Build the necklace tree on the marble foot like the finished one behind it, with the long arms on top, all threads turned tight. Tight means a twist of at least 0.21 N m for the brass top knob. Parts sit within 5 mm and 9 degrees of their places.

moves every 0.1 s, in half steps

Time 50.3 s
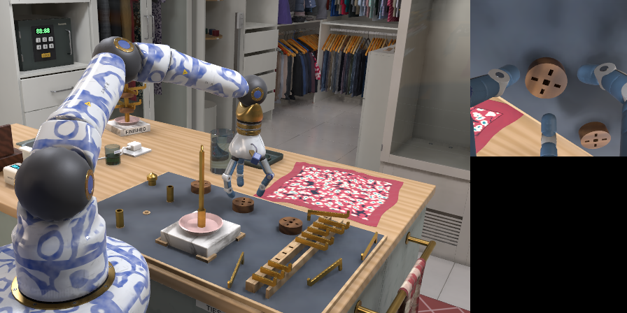C520 R513622539498600501405498531065t500459646i535520646m465521646e444538500

R501528525
R500518508
hold
hold
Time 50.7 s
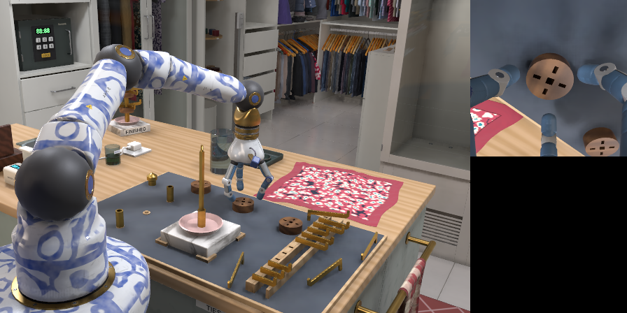C520 R513625541500600500405500530065t500459646i535520646m465521646e444542502

hold
R500512500
R498526499
R498530499
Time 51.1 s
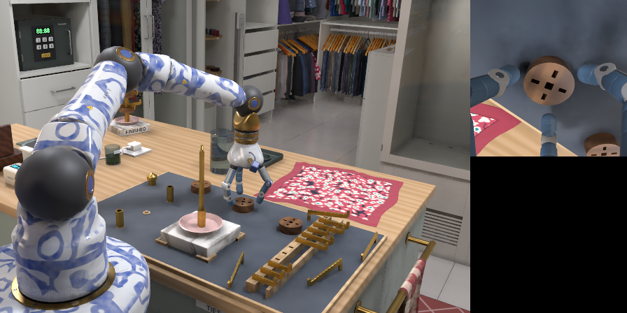C520 R512629541500600500405500530065t500459646i535520646m465521646e444543503

R501526498
R501514498
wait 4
Rt500502500i498499500m502499500
Rt500504500i496498500m504498500
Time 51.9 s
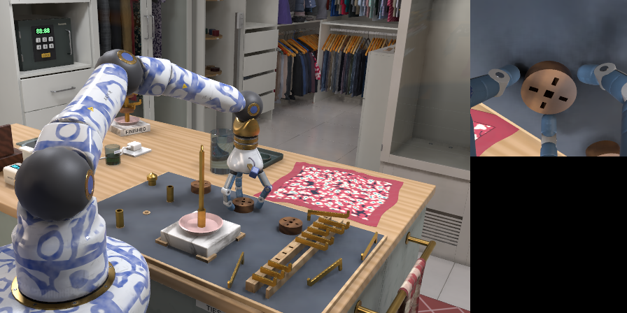C520 R512632541500600500405500530065t500460646i535520646m465520646e444544503

Rt500504500
Rt500504500i496498500m504498500
Rt500504500i496498500m504497500
Rt500504500i496498500
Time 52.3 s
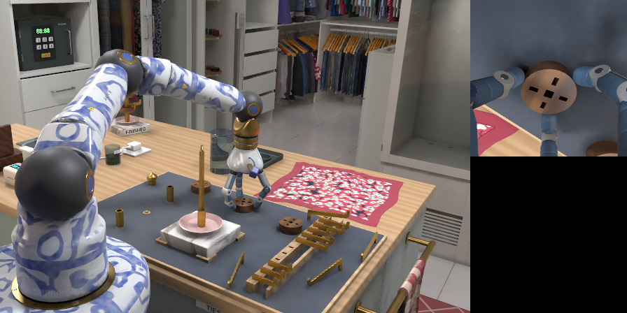C520 R512632541500600500405500530054t500465646i531518646m470518646e444544503

Rt500504500i499500500m499500500
Rt500502499i497498499m503498499
Rt500505499i492495498m508495498
Rt500507497i489493496m513493496
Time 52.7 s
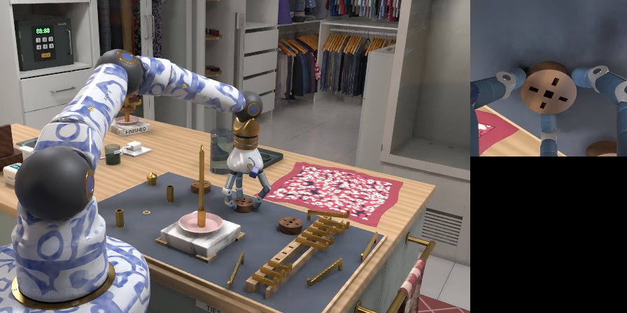C520 R512632541500600500405500530052t500466646i529517646m470517646e444544503

Rt500508498m511494497
hold
Ri490495497
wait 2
R500474500
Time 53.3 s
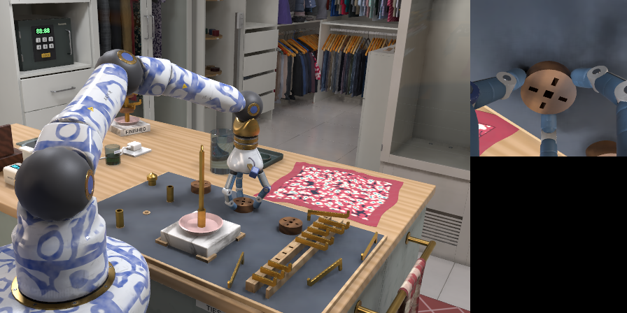C520 R512632541500600500405500530051t500467646i529516646m471517646e444544503

R497448495
R488424478498506499500
R476408461498512499500
R468402448500516500500
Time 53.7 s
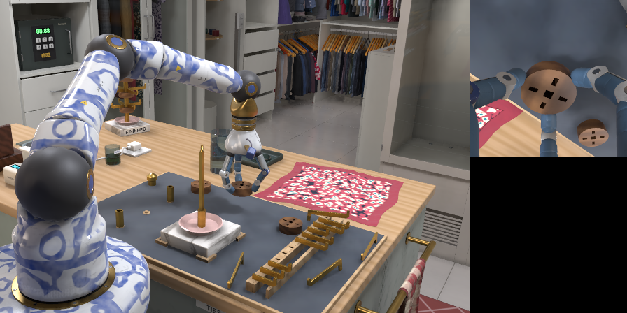C520 R510616536500600500406500535051t500467646i529517646m471517646e439535499

R466400439500518500500
R465400437498518501500
R463400436498518501500e451444456
R462400438498520501500
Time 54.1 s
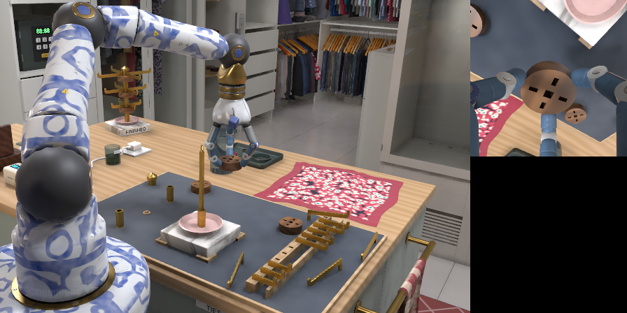C520 R502594523501600501412500547051t500467646i529517646m471517646e428520489

R462400438498520501500
R464402434498520501500
R462408432498520501500e456462445
R458440431498518501500e451476454
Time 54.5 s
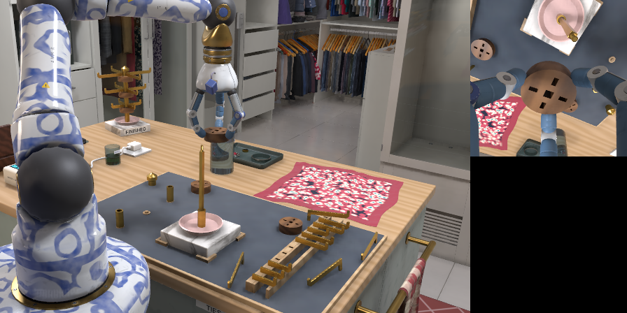C520 R494573509500600501420500560051t500467646i529517646m471517646e418509477

R460478433498518501500e453486463
R474508456498512501500e468496482
R489524480e484504499
R497520495
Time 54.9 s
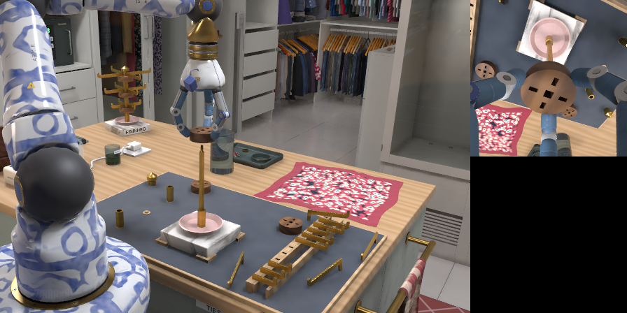C520 R488573499500600501426500567051t500467646i529517646m471517646e411507472

hold
hold
hold
hold
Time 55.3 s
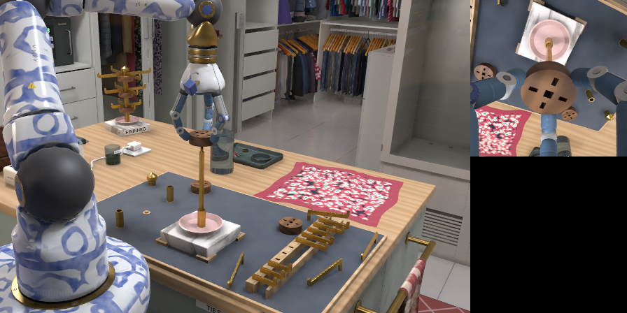C520 R487574499500600500425500567051t500467646i529517646m471517646e411508472

R499502498
R499504498502500499500
R498506499
R500508500
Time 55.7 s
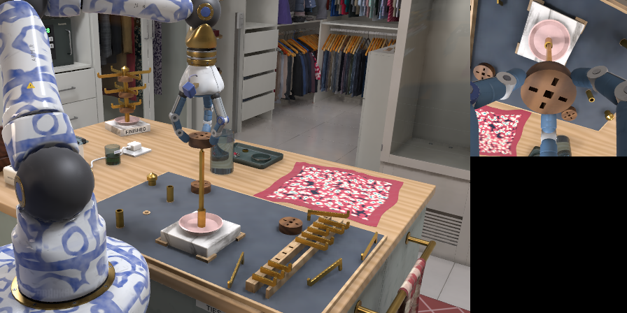C520 R487575499500600501425500567051t500467646i529517646m471517646e410508472

R500508500
R500508500
R500508500
R500508500
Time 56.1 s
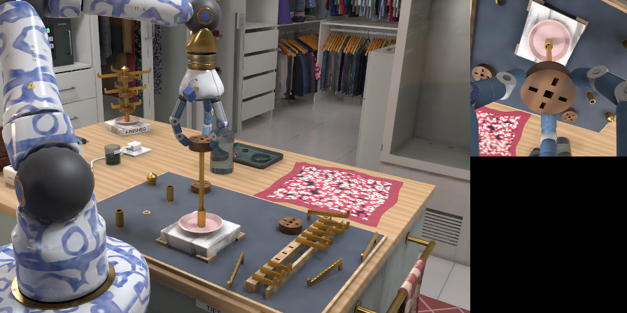C520 R487577499500600501425500567051t500467646i529517646m471517646e410508472

R500508500
R500510500
R500510500
R500508500
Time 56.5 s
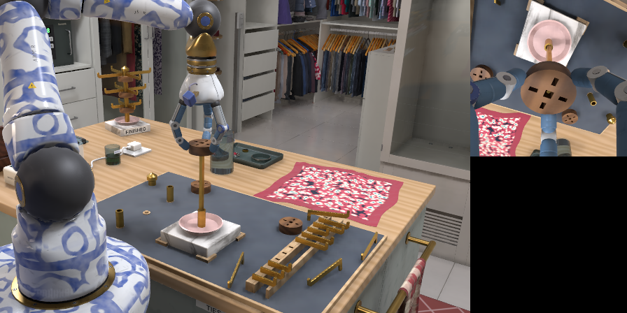C520 R487579499501600501425499567051t500467646i529517646m471517646e410508472

R500508500
R500508500
hold
hold
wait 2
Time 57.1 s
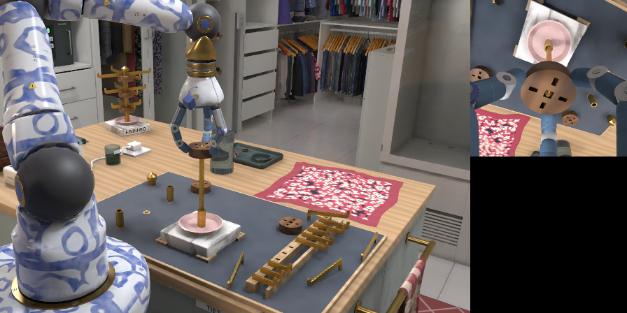C520 R487581499501600501425500567051t500467646i529517646m471517646e410508473

R500512500
R500524500e499508510
R501524498e498510512
R500520500
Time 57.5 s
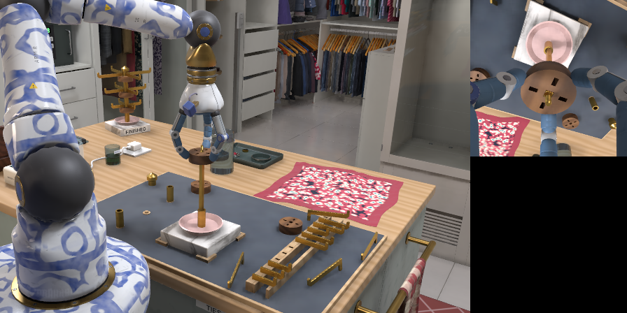C520 R487585499500600501425500567051t500467646i529517646m471517646e410510474

hold
R500502500
R500500500
hold
Rt500493500
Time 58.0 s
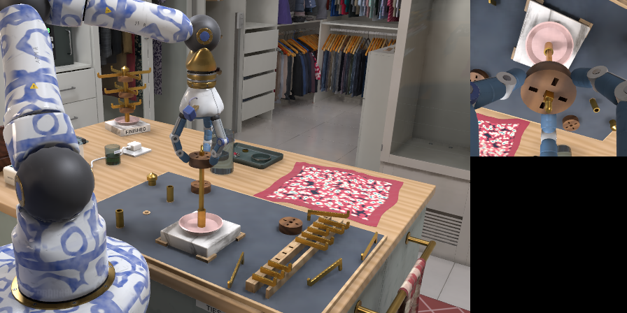C520 R487586499501600501425500567051t500466646i529517646m471517646e410510475

Ri494497498m507496498
Rt500493500
Rt500493500i494498499m507498498
hold
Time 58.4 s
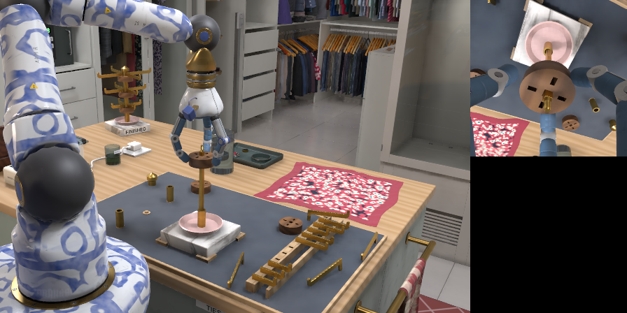C520 R487586499501600501425500567057t500457646i529516646m471516646e410510475

hold
Rt500499500
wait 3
R501508498503498505500
R503518497507498511500
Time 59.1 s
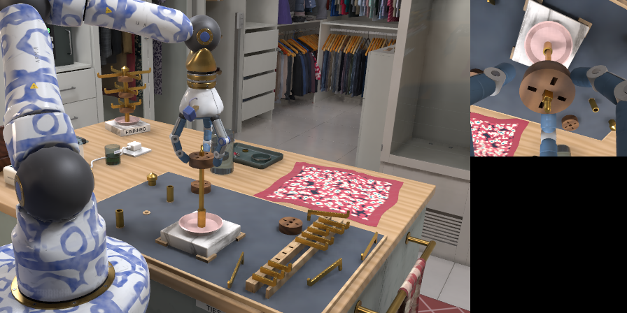C520 R487587499499600502425498566058t500455646i529516646m471517646e411509474

R506526495514500515500
R506530495517500520500
R504534495522500523500
R506536495523500526500e571482494
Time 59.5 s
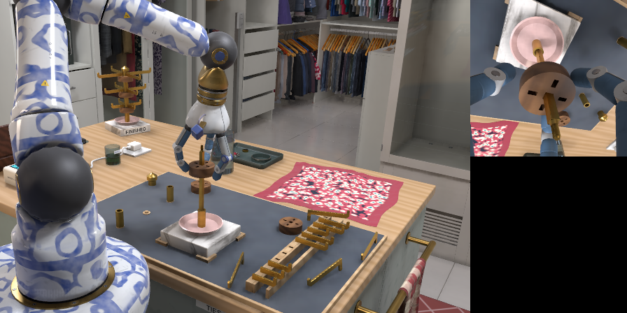C520 R487593499485598515427479564058t500455646i529516646m471517646e422505473

R506534495525500528500e577492503
R504536495525500528500e579500508
R504538495523500526500
R503540497522500523500
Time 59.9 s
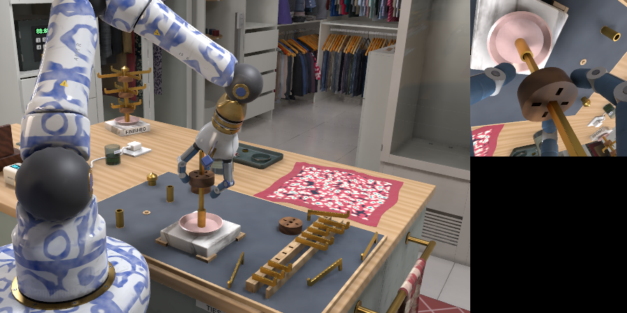C520 R487601499465588531433453558058t500455646i528517646m472518646e438505474

R503546497516500517500
R503550497509500511500
R503548497
R503542497502502501500
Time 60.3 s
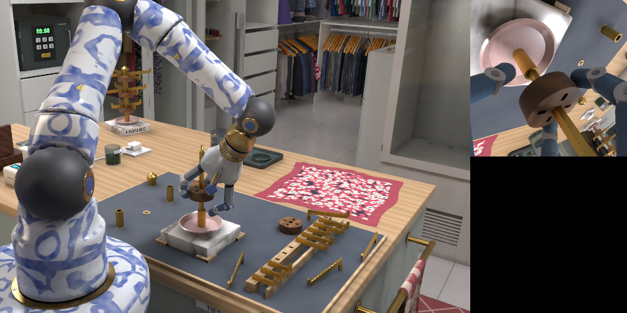C520 R487611499457582538438443554058t500455646i528517646m472518646e449511480

R501530496
R501520498
R502510499500500500500
hold
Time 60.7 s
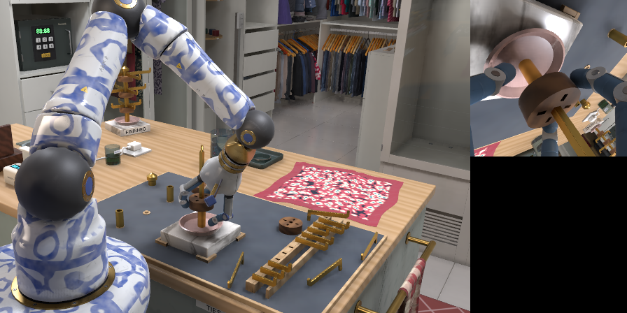C520 R487616499457582539439442554058t500455646i528517646m472518646e451513482

R503500497
hold
Ri496498499m505497499
Ri499499500m502499500
Ri501500500m499500500
Rt500498500i501500500m499500500
Rt500497500i502501500m498500500
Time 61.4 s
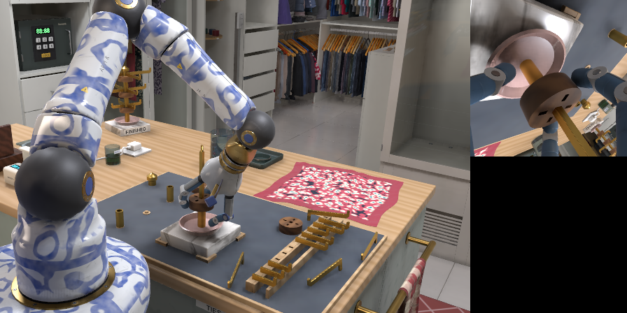C520 R487616499457582539439442554061t500455646i529518647m470520646e451513482

Rt500496500i502501500m498501500
Rt500495500i506503500m494503500
Rt500497500i510505500m491504500
Rt500500501
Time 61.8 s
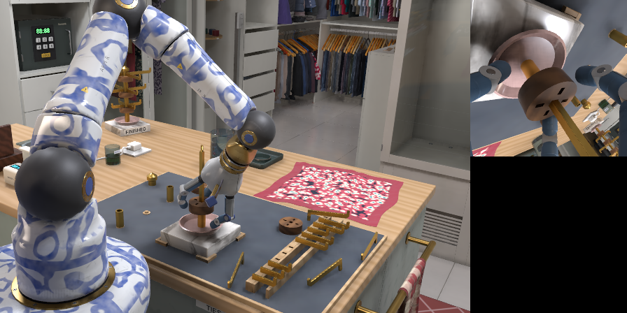C520 R487616499457582539439442554072t500450646i535520647m465522647e451513482

Rt500502500
Rt500504500
Rt500503500m499500500
hold
hold
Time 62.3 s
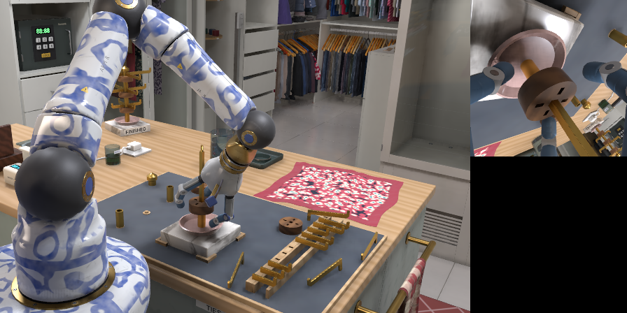C520 R487616499457582539439442554076t500454647i540523647m460523646e451513482

R509484490t500503500i498499500m502498500
R523466480t500508500i493496500m507496500
R531456474t500512500i490494500m510494500
R539456474496506501500t500512500i490494500m510494500
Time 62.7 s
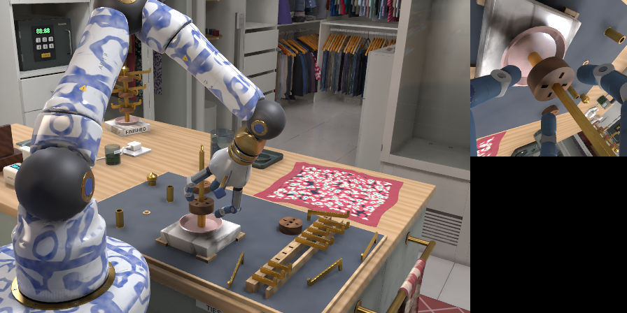C520 R492608495458582539439443555059t500463647i533519647m467519647e452511480

R567474487480526502500t500512500i489494500m510494500
R594498500463546503500t500512500i489494500m510494500
R608516508455560503500t500512500i489494500m510494500
R614524512456568501500t500512500i489494500m510494500
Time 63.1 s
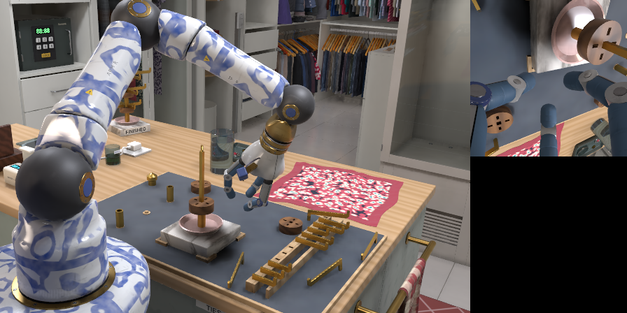C520 R513608494468590528466461586031t500478647i521512647m479512647e458518485

R615526512459574498500t500505500i495497500m509495500
R611528513462572495500t500504500i495497500m505497500
R584522511473556494500t500503499i497498499m503499499
R558514507483540493500t500510496i488493494m510494494e519562527
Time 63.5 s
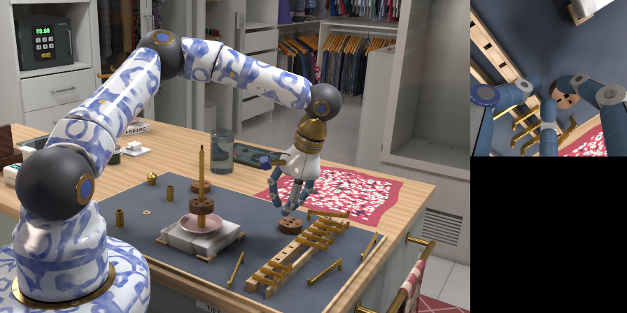C520 R535613496481597516510485598017t500484646i514509646m486508646e467533492

R547512504487534494500t500503499i496497498m504498498e511592539
R542512507487530494500t500506497i491494495m510494495e513640546
R525510508493516496500t500495502i505503503m496502503e507616531
R506506506499504498500i505503503e503552511
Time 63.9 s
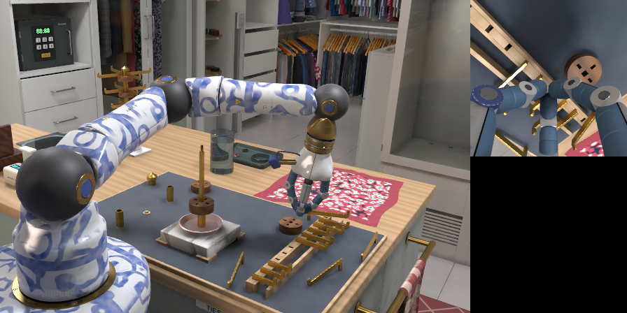C520 R542615497486598511525493596007t500487645i509505644m491505644e470556499

hold
hold
hold
R491474495e493464496
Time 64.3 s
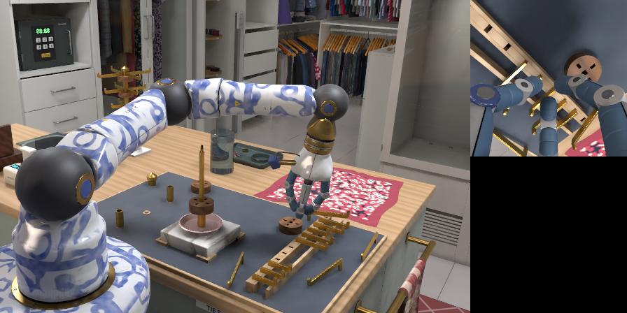C520 R542615497487598512526492596015t500484646i513508646m487507646e470558500

R483444488e482430490
R474420482498504499500e472408483
R468408475496508499500e462394474
R462404465492514498500e456406474
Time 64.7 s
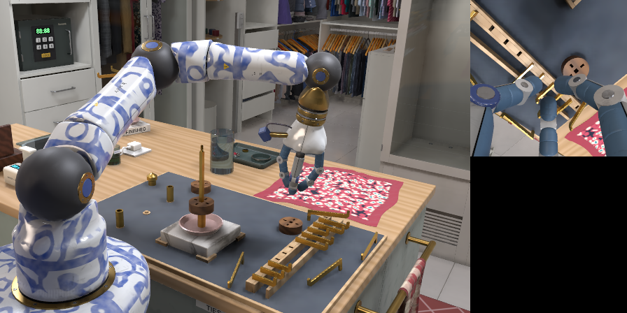C520 R536597492488599511530493595015t500484646i513508646m487507646e464539496

R460404459490520497500
R460406459490524497500
R458408458490524497500e451444477
R458410458490524497500e452442471
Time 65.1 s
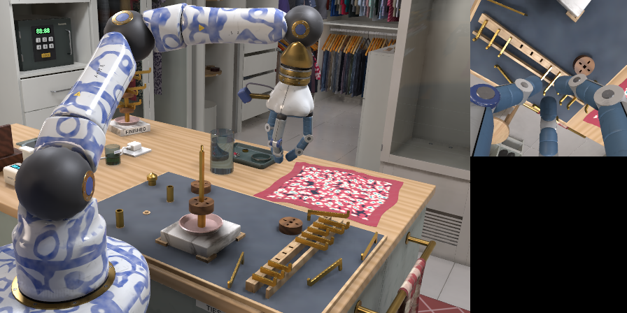C520 R527576483493600507546497589015t500484646i513508646m487507646e453525492

R464418460491522495500e454444465
R473438471492518498500e467458471
R481458480494512498500e479470479
R492480491e489484488
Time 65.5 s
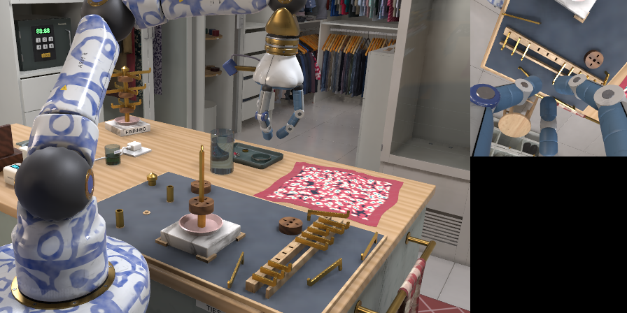C520 R522565477496600503556499583015t500484646i513508646m487507646e445515485

R499494498
hold
hold
hold
R498496501
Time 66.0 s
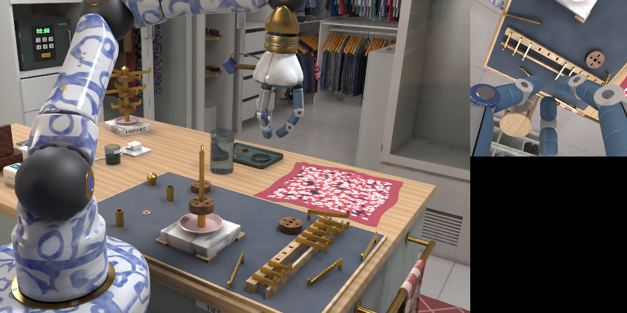C520 R522564477496600503556500583015t500484646i513508646m487507646e445514485

R495488503501500498500
R490474505502498494500
R485462508503496490500e468480482
R480452511504496489500e458472473
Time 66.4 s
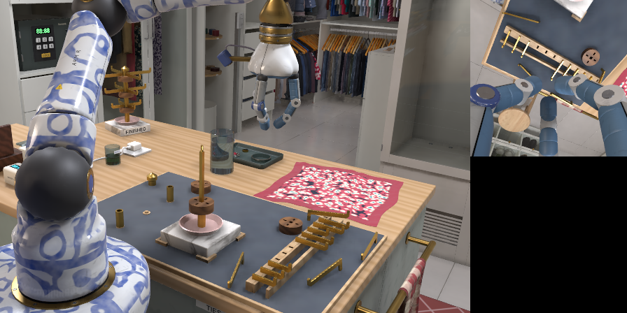C520 R520559478500600504555497584015t500484646i513508646m487507646e440512483

R476442509506496487500e452468466
R473434506507496485500e448466459
R470428503509496486500e447462448
R470426497511496485500e450460437
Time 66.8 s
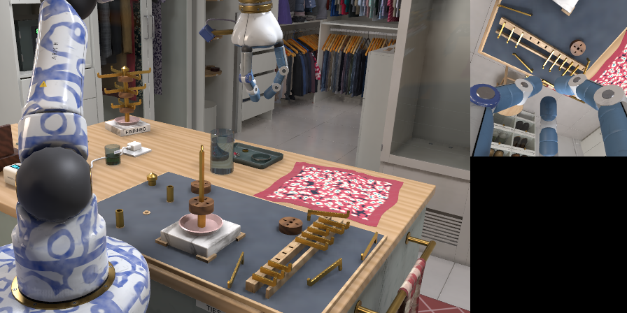C520 R514545480511599509551486585015t500484646i513508646m487507646e429504474

R474426488513498485500e456460426
R479432481516498490500e465460416
R484442476517500493500e477460411
R494454471516500496500e491464407
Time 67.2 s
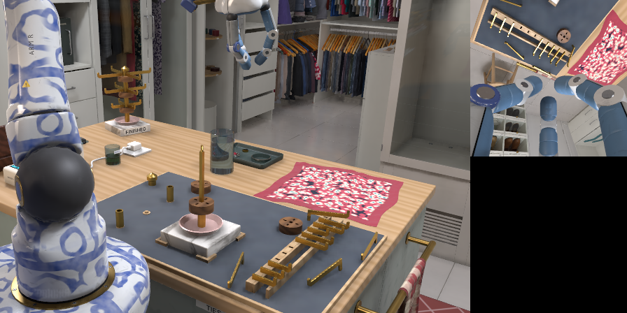C520 R509530477519596521548472583015t500484646i513508646m487507646e420496456

R505468470515500500500e510468407
R520484470515502505500e526472410
R528500475512504508500e540476418
R537518482507504511500e553482430
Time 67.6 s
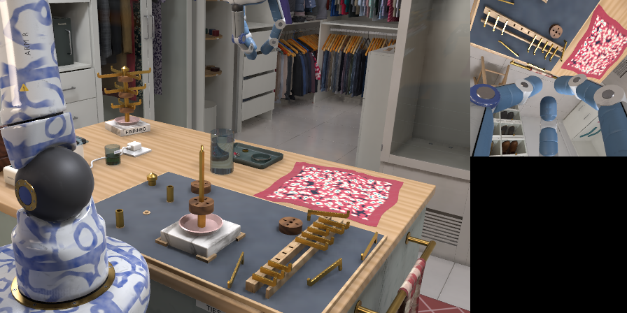C520 R513526470517594531551465579015t500484646i513508646m487507646e425489436

R542536492502502513500e565488445
R545552503500502515500e573494460
R545562512495502515500e574500477
R540570519491502514500
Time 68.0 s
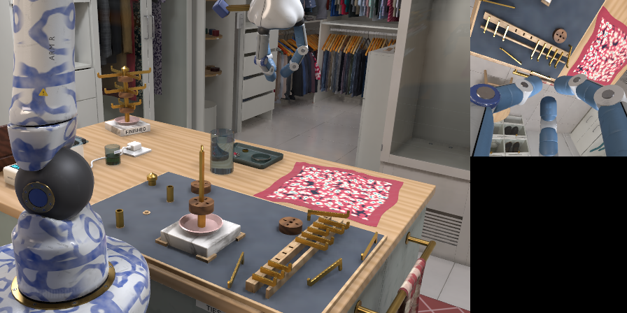C520 R522537470507595530556472578015t500484646i513508646m487507646e441488427

R534576525488502513500
R529578530484500510500e561512519
R522576530483500507500e553514531
R515570532482498505500e544514534
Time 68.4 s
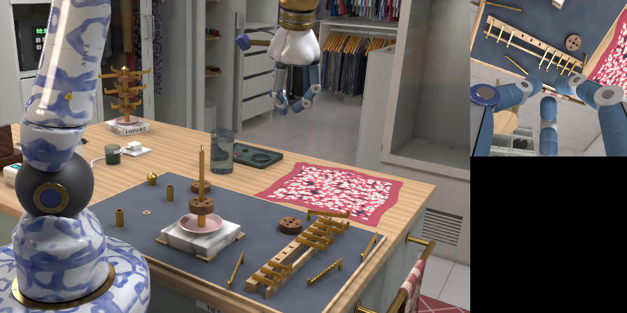C520 R529554476498598519558486580015t500484646i513508646m487507646e456490430

R513562527484498504500e538512535
R509554526485498502500e529512534
R504546522487498500500e520512529
R501536517489498501500e515510526
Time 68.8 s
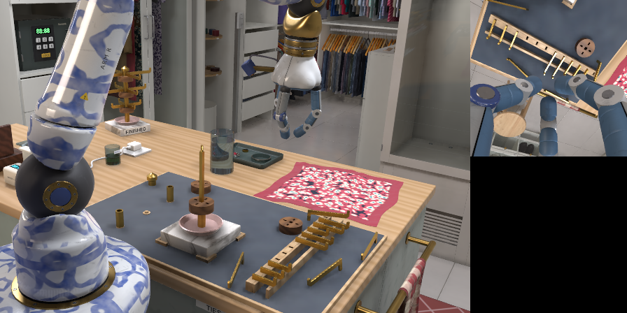C520 R531567481496600507557497582015t500484646i513508646m487507646e463493438

R501524509492500500500
R502514507496500499500
R499506502498500499500
R500500500
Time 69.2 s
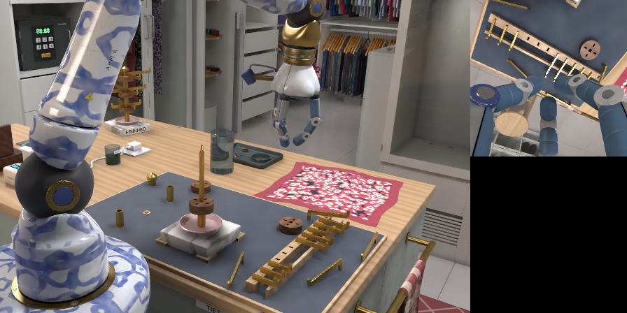C520 R531571483496600503557500582015t500484646i513508646m487507646e464494440

hold
hold
R510520507
R523544515
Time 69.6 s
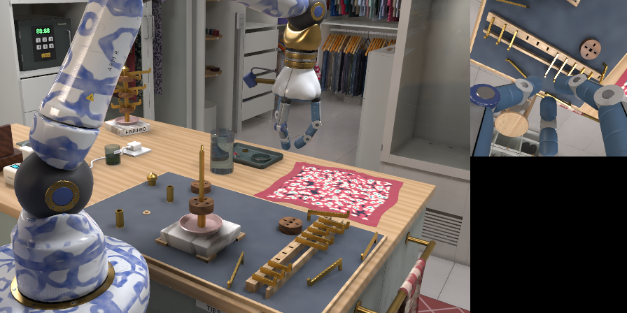C520 R532574484496600503557500582015t500484646i513508646m487507646e466495441

R539570524
R548588529
R553598533
R553600533
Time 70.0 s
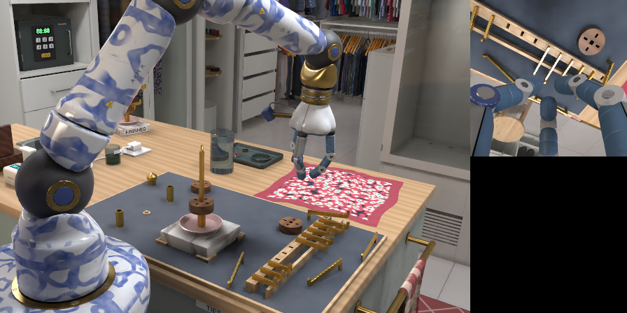C520 R543593490495600502556501583015t500484646i513508646m487507646e478503448

R552600535502498499500
R552600535
R548592529
R540580525
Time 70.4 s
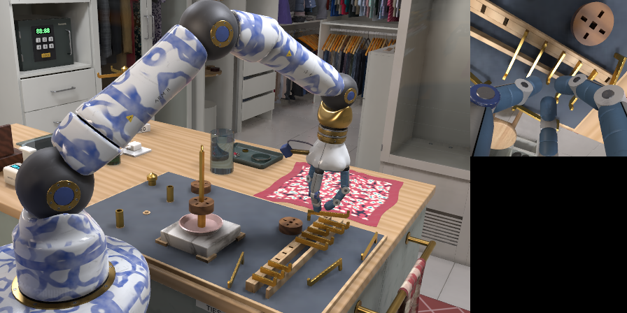C520 R554614497495600503556501583015t500484646i513508646m487507646e491517456

R526558516
R512540508
R503520503
hold
